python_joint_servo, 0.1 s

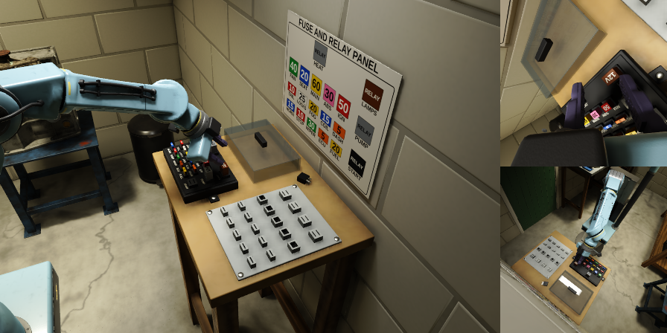R joints -14 23 4 93 -29 32 64, 660 155 967, 62 5 -78, -49 -75 -44, 41. Torso joints 354. Base. Camera 425 -567 1509, 31 71 -63, 92 -40 0
arm.servo_j([-0.238, 0.401, 0.078, 1.620, -0.502, 0.564, 1.118])
arm.gripper.move(0.041)
torso.move(0.354)
base.move(0.000, 0.000, 0.000)

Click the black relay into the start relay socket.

arm.servo_j([-0.151, 0.478, 0.098, 1.472, -0.324, 0.647, 1.212])
